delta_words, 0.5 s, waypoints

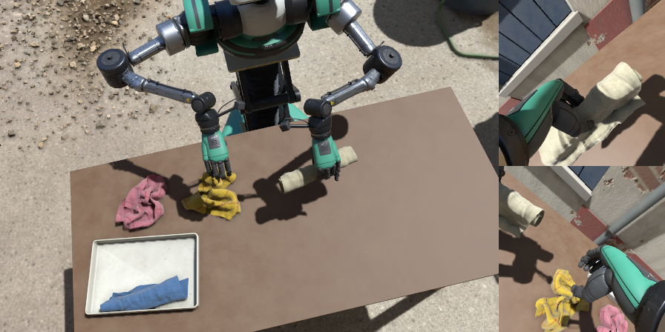R -160 1159 537, 3 99 -14, 22 -14 -96, 40, tips 15 19 124, 21 74 125, 4 74 125, -13 74 122, -28 77 109. L 136 1179 517, 2 100 -6, -21 6 97, 26, tips 18 -15 125, 20 -58 126, 3 -54 127, -12 -51 122, -28 -88 109. Base. Camera 2154, -6 91 42, 100 7 0

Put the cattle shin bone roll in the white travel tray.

R away 1 close 1t500500500i500500500m500500500r500500500l500499500 L up 1 close 14t498472494i500514495m501510495r500503500l500499499 B501479496
